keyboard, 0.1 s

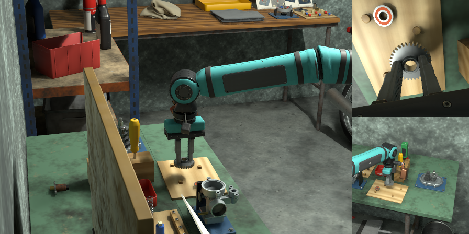R 29 796 1555, 0 100 0, -97 0 -25, 25. Base. Camera 1730, 0 39 92, 100 0 0

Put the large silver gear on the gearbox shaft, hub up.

> x25
